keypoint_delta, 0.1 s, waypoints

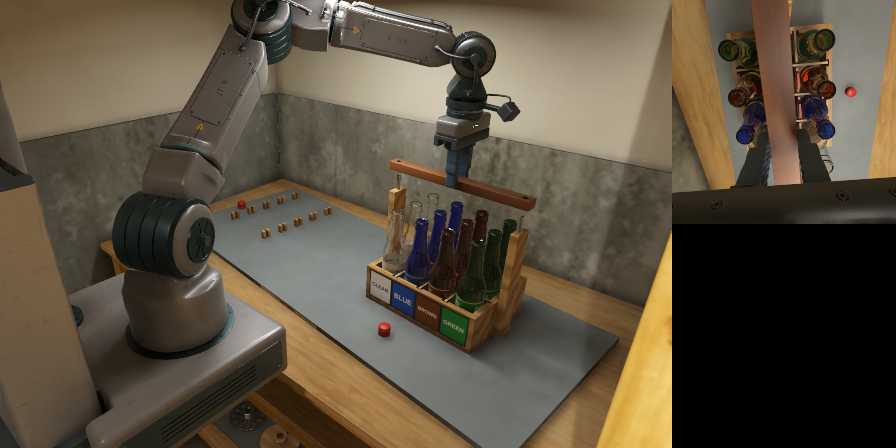R 230 329 860, 1 100 1, -71 1 -70, 25. Base. Camera 1477, 0 44 90, 100 0 0

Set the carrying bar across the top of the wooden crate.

R500501500493500493507500507 B500500500
